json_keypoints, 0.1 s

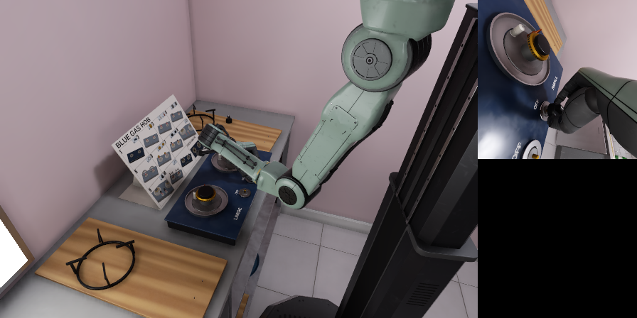R 334 -353 99, -46 14 -88, -32 -95 2, 16, tips 19 31 149, 20 78 150, 8 54 76, -13 51 68. Base. Camera 255 570 865, 11 -79 -61, -99 -15 1
{"arm": {"points": [389.6, -369.1, 203.8, 340.0, -335.9, 98.2, 328.7, -369.6, 98.9], "thumb": [18.7, 31.0, 148.8], "index": [20.4, 77.8, 150.5], "middle": [8.4, 53.6, 76.5], "ring": [-13.4, 51.1, 67.6]}, "base": [0.0, 0.0, 0.000]}

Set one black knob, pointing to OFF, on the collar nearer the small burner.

{"arm": {"points": [389.6, -368.3, 193.9, 338.1, -341.9, 88.3, 331.5, -361.9, 88.6], "thumb": [19.7, 38.0, 147.8], "index": [21.4, 69.8, 148.5], "middle": [8.4, 54.6, 75.5], "ring": [-13.3, 50.9, 67.4]}}
